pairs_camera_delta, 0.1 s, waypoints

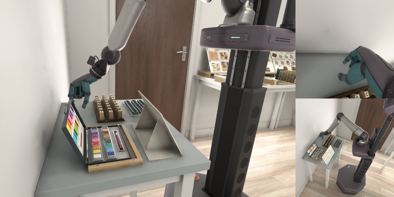R -280 24 757, -10 99 6, -98 -11 18, 18, tips 15 24 125, 15 70 126, 6 44 74, -10 40 66, -21 39 59. Base. Camera 300, 5 -96 -28

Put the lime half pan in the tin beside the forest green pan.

position x=-60 y=-15 z=+75 rotation rx=-4.3 ry=+7.8 rz=+3.5 thumb thumb_x=+0 thumb_y=+0 thumb_z=+0 index index_x=+0 index_y=+1 index_z=+0 middle middle_x=+0 middle_y=+0 middle_z=+0 ring ring_x=+0 ring_y=+0 ring_z=+0 little little_x=+0 little_y=+0 little_z=-1 | base forward=+0 left=+0 turn_left=+0.0
